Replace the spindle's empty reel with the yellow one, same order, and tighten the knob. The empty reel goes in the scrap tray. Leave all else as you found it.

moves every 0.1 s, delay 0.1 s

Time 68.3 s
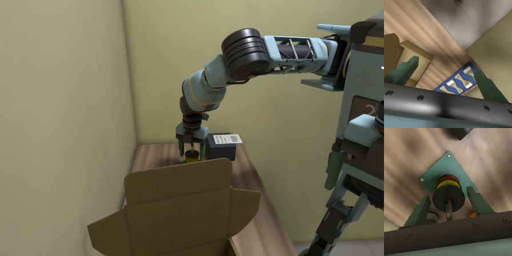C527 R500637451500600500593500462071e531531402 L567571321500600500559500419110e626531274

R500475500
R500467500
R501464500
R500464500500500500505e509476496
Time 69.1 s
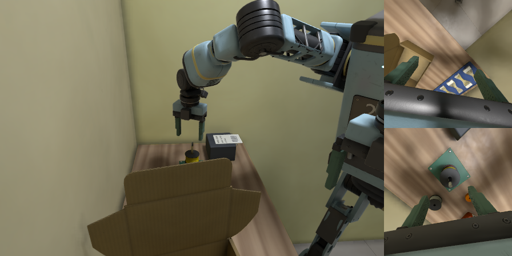C527 R497613449500600500593500462076e537516398 L567571321500600500559500419110e626531274

R462497480e496513500
R460501479e494515503
R465512482e491521505
R470520485e490524507
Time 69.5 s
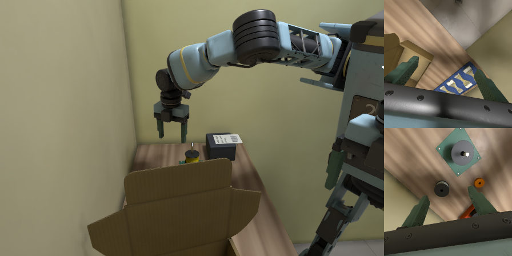C527 R481612440500600500593500462076e535521398 L567572321500600500559500419110e626531274

R477532488e490529508
R483541491e490533510
R489544494e492533509
R494540497e495529509
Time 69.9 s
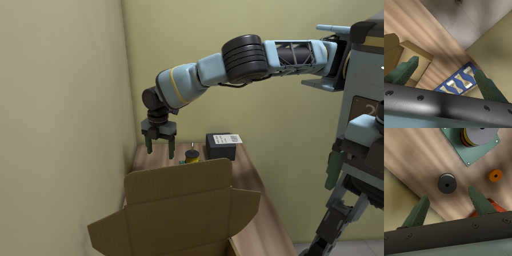C527 R472625436501600500593499462076e531534402 L567571321500600500559500419110e626531274

R498531499e497522506
R499518500e498513504
R500509500
R500502500
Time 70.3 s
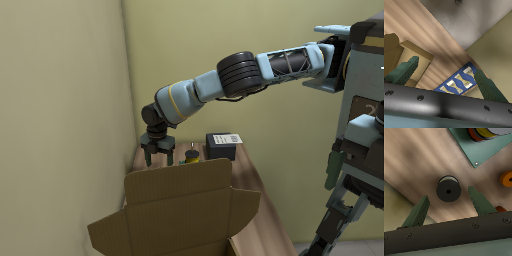C527 R471639435500600500593500462076e529544405 L567572321500600500559500419110e626531274

R500500500
hold
R500501500
R500505499
R499511497
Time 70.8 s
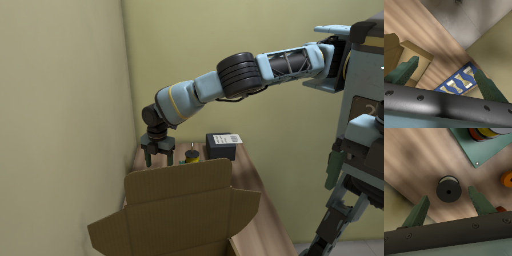C527 R471639435500600500593500462076e529544405 L567571321500600500559500419110e626531274

R499519497
R500523498
R500519500
R499512500
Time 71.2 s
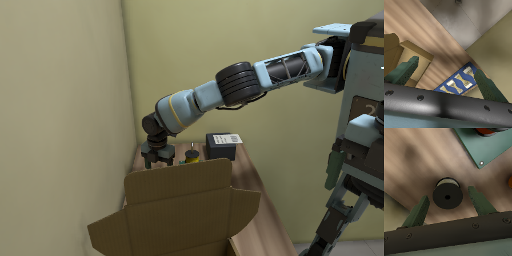C527 R470646434500600500593500462076e529550406 L567572321500600500559500419110e626531274

R500506500
hold
hold
R500500500500500500460
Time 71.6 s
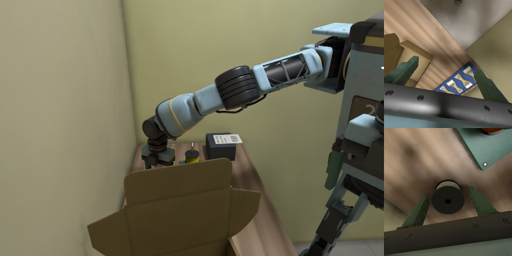C527 R470650434500600500593500462076e529553407 L567571321500600500559500419110e626531274

R500500500500500500460
R500500500500500500460
R500499500500500500460
R500499500500500500490
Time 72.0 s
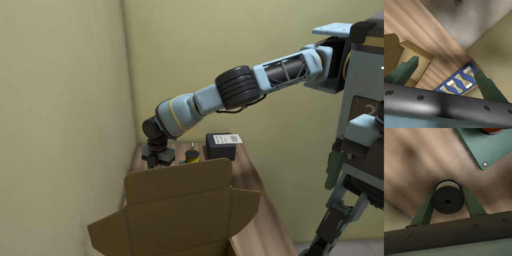C527 R470650434500600500593500462055e529553407 L567571321500600500559500419110e626531274

R500500500500500500490
R500500500500500500490
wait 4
R500493500
R500484500e500486497
R500471500e500475494
R501460500
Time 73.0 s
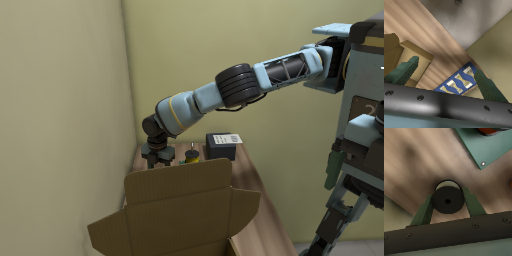C527 R470647434500600500593500462055e529550406 L567571321500600500559500419110e626531274

R504452502
R507448503
R512449507e509461490
R517453509e510461492
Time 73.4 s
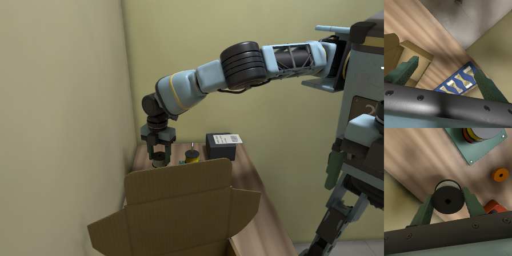C527 R472627435500600500593500462055e531536401 L567571321500600500559500419110e626531274

R522462512e510467493
R527475515e510474494
R533487519e509479495
R537495522e507482498
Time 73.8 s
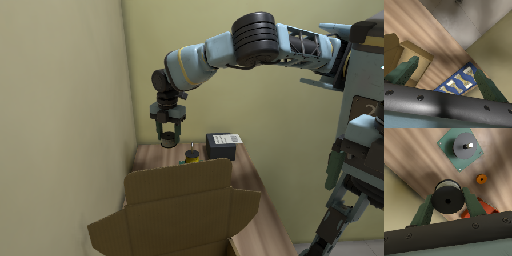C527 R480612439500600500593500462055e536521398 L567572321500600500559500419110e626531274

R539502521e504487500
R533504518e502490502
R523508513
R512510507
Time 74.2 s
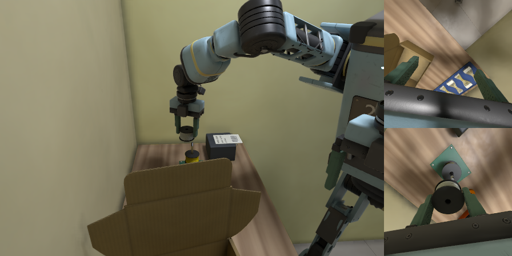C527 R497610449500600500593500462055e538515398 L567572321500600500559500419110e626532274

R504507503
R501502501
R500499500
hold
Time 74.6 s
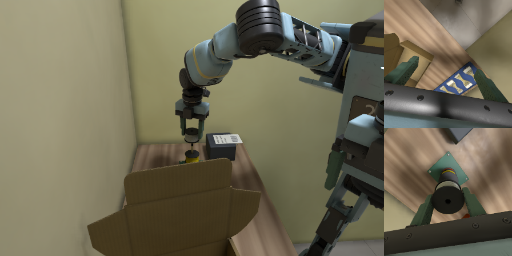C527 R500613451500600500593500462055e537515399 L567571321500600500559500419110e626531274

R500500500
R500504500
R501508500
R501512500
R500515500
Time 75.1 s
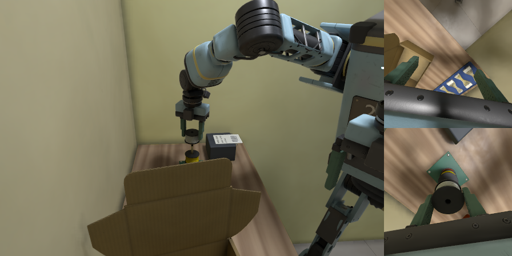C527 R500615451500600500593500462055e536516399 L567571321500600500559500419110e626531274

R500522500
R500527500
R500523500
R500515500
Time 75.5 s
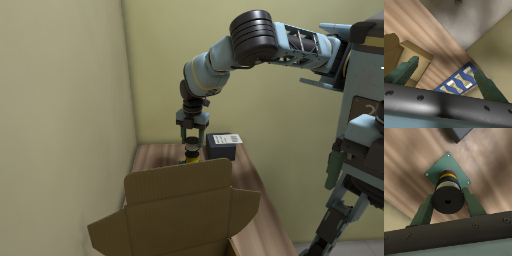C527 R500624451500600500593500462055e534523400 L567571321500600500559500419110e626531274

R500507500
hold
hold
R500500500500500500516
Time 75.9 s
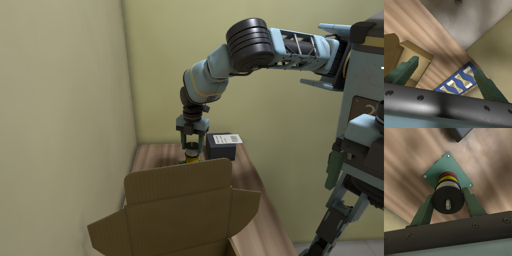C527 R500629451500600500593500462055e533526400 L567571321500600500559500419110e626531274

hold
hold
hold
R500499500
R500493500e501494501
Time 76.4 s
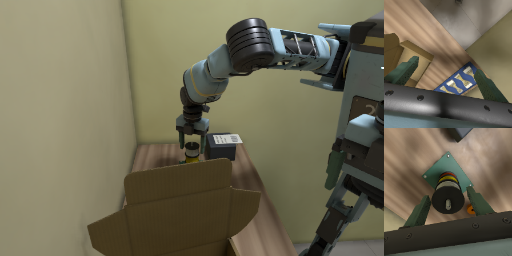C527 R500629451500600500593500462071e533526400 L567571321500600500559500419110e626531274

R500485500e503488500
R500475499e506482498
R500470498500500500485
R500471495500501500500
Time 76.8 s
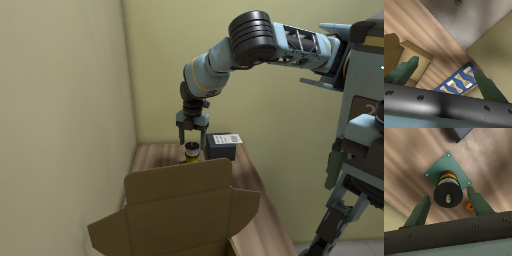C527 R500623451500600500593500462071e534521400 L567571321500600500559500419110e626531274

R501477488500502500500
R503485474500504500500
R503491462500506500500
R503497456500507500500
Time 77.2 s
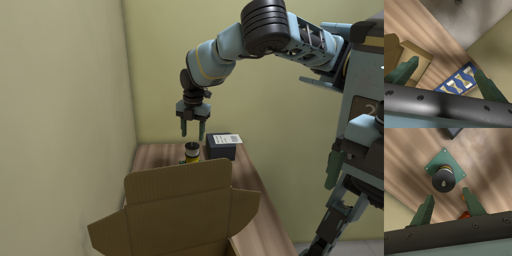C527 R501612445499600500591500459056e540515394 L567571321500600500559500419110e626531274

R503504456500507499500e522502475
R503515462500507499500
R502525470500507500500
R502538477500508500500
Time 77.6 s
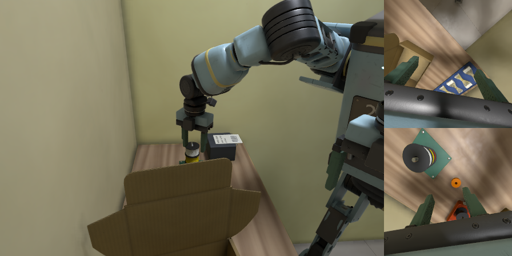C527 R502613428500600500587500451056e549516383 L567572321500600500559500419110e626531274

R501546483500508500500
R501548489499507500500e492529501
R500543495499506501500e490526504
R499532498500504501500e493520504
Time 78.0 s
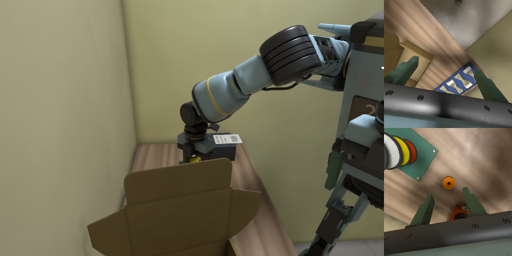C527 R503633418501600500580500440056e548529380 L567571321500600500559500419110e626531274

R500522500500503500500
R499508499
hold
hold
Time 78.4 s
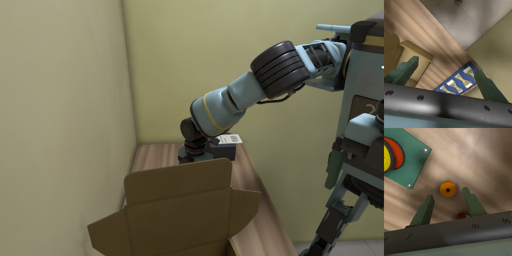C527 R503642418500600500577500436056e546535382 L567571321499600500559500419110e626531274

hold
R500505501
R499511501
R499517501
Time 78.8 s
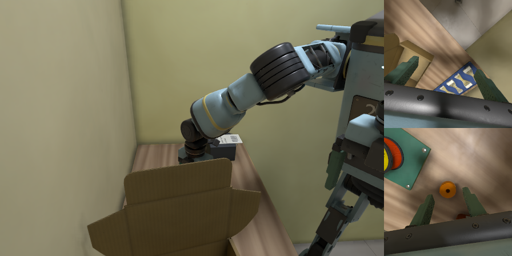C527 R503644418500600500577500436056e546536382 L567571321500600500559500419110e626531274

R499519500
R500516500
R500510500
R500505500
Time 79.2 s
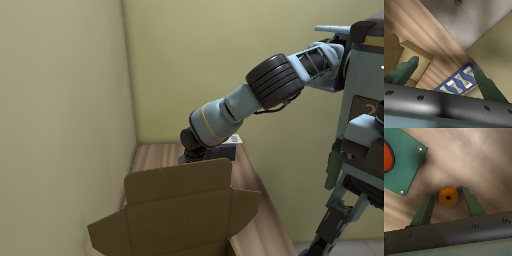C527 R502651418500600500577500436056e544542383 L567571321500600500559500419110e626531274

hold
hold
R500500500500500500460
R500500500500500500460
R500500500500500500460
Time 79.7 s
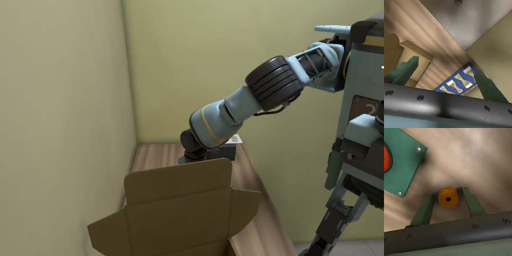C527 R502652418500600500577500436056e544543383 L567571321500600500559500419110e626531274

R500500500500500500463
hold
hold
R500493500
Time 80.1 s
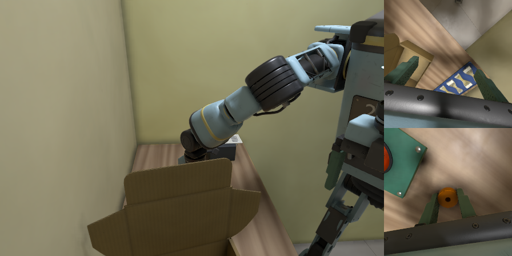C527 R502652418500600500577500436035e544543383 L567571321500600500559500419110e626531274

R500486500500499500500
R500475500500495500500e504480496
R501466501500490500500e505474495
R500458502500486500500e507469495
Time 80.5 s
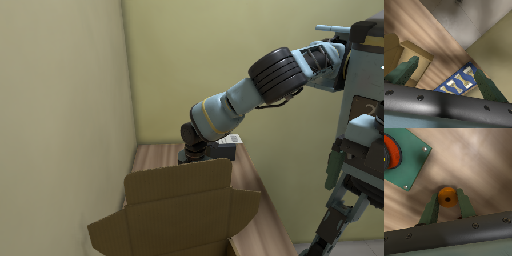C527 R502644418500600500580500440035e545538382 L567571321500600500559500419110e626531274

R500456504501484500500e508469497
R499455507500483500500
R500459511500482499500
R499464515500483499500
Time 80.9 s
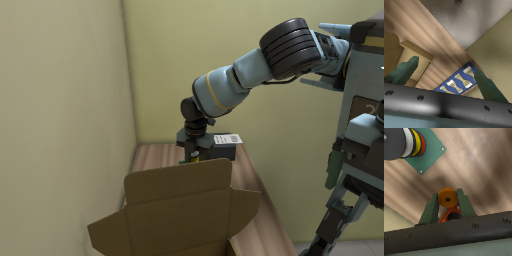C527 R502625421499600500592500462035e549524381 L567571321500600500559500419110e626531274

R498469519500483500500
R498478524500484500500
R498486529500486500500e488488517
R497493535500486499500e483491522
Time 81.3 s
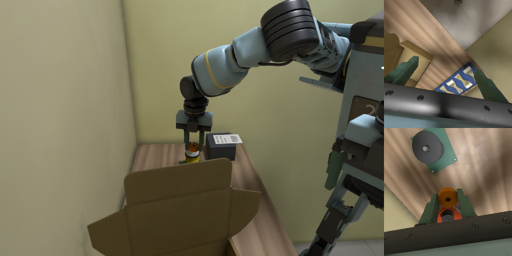C527 R502613430500600500599500486035e548516384 L567571321500600500559500419110e626531274

R497499539501486500500e480496525
R497504538501487500500
R497506534500489500500
R498508523500493500500
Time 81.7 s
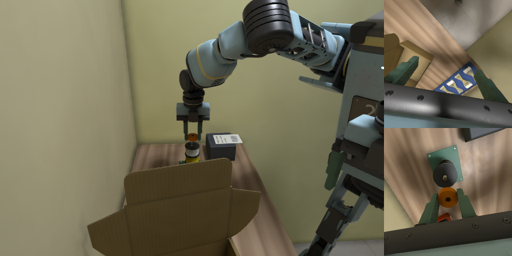C527 R500613446500600500600500506035e540514395 L567572321500600500559500419110e626531274

R499509511500497500500
R500506503
hold
R500500500
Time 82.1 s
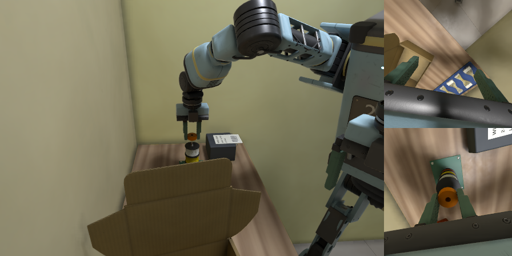C527 R500616451500600500599500511035e536516400 L567571321500600500559500419110e626531274

hold
R500501500
R500503500
R500506499
R500508499
R500509500
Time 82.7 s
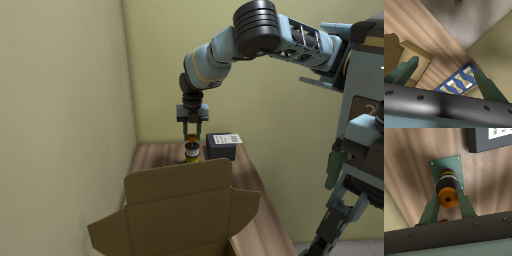C527 R500617451500600500599500510035e535517400 L567571321500600500559500419110e626531274

R500508500
R500507500
R500504500
hold
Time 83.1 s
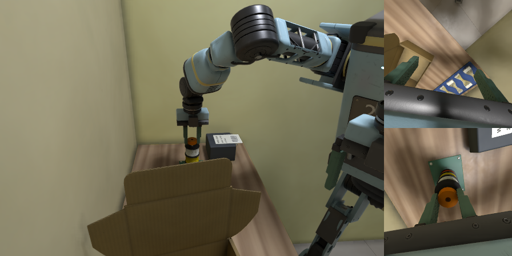C527 R500621450500600500599500511035e535519400 L567571321500600500559500419110e626531274

hold
R499501500500521501500e500501499
R499501500500542501500
R499501500500551501500
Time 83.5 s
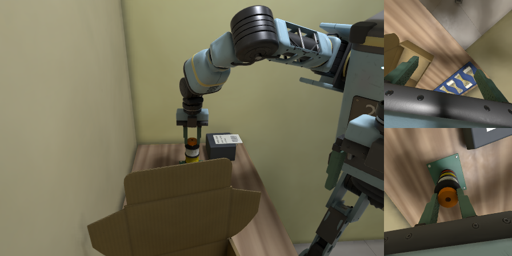C527 R500621450500600500599500490035e535520400 L567572321500600500559500419110e626531274

R499501500500552501500e501506496
R499501500500552501500
R499501500501552501500e501505497
R499501501501552501500
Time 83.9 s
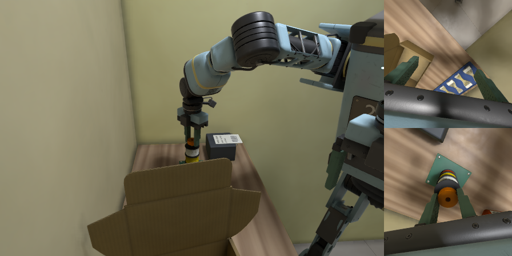C527 R500621450500600500564499423035e535522398 L567571321500600500559500419110e626531274

R499501501501552501500
R499501501501552501500e501505497
R499501501501552501500
R499501501501552501500
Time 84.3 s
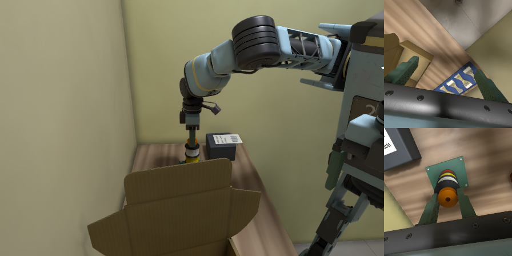C527 R500621450500600499492499400035e535524397 L567571321500600500559500419110e626531274

R499501501501551500500e501505497
R499501501501551500500
R499501501501552501500
R499501501501552500500e501503498
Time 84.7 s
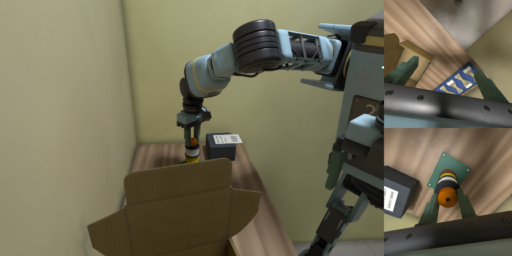C527 R500621450500600499425500434035e536526396 L567571321500600500559500419110e626531274

R499501501500552500500
R499501501501552500500
R499501501501551500500e501504497
R499501501500551501500
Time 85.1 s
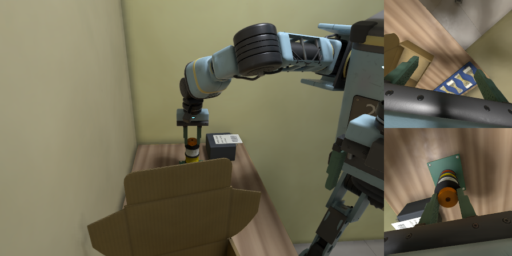C527 R500621450500600500400500506035e536527395 L567571321500600500559500419110e626531274

R499501501500552501500
R499501501500552500500e500502499
R499501501500552500500
R499501501500551501500
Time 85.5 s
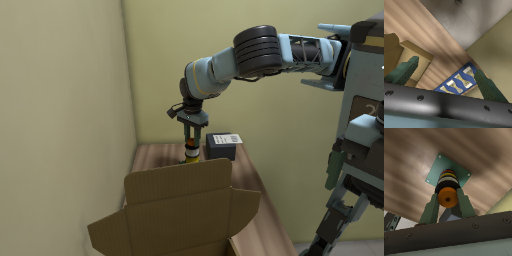C527 R500621450500600500433501574035e536528394 L567571321500600500559500419110e626531274

R499501501500551501500e500501499
R499501501500552500500
R499501501500552500500
R499501501500552501500e501501499
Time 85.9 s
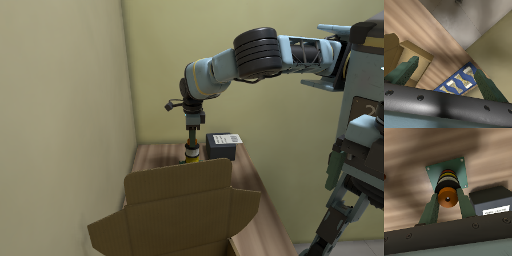C527 R500621450500600500504500600035e536529394 L567572321500600500559500419110e626532274

R499501501500548501500
R499501501500530500500
hold
hold
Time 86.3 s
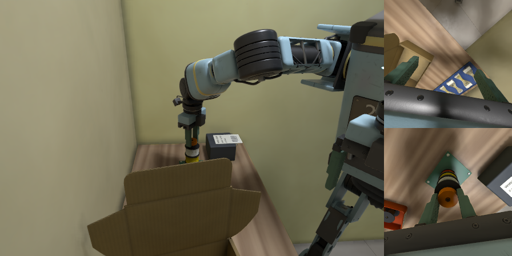C527 R500621450500600500556500583035e536530394 L567571321500600500559500419110e626531274

hold
R500500500500500500500
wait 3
R499501501500498500510
R499501501500492500500
R499501501501474501500
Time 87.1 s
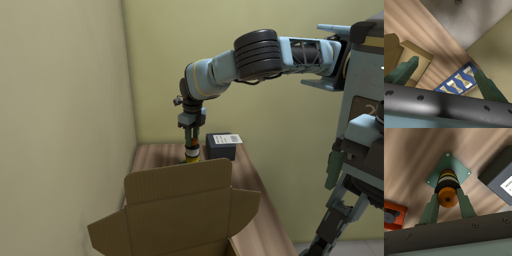C527 R500621450501600500556500583035e536530394 L567571321500600500559500419110e626531274

R499500500500456500500e500499500
R500500499500448500500
R500500500500446500500e500497501
R501500500501446500500
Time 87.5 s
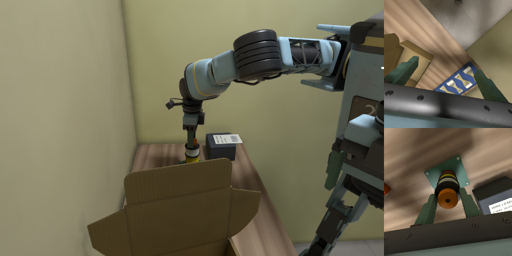C527 R500622451500600500503500600045e536530394 L567571321500600500559500419110e626531274

R500500500500446499500e499497501
R500501500500446499500
R499500500500446500500
R500498500500446500500e500496501
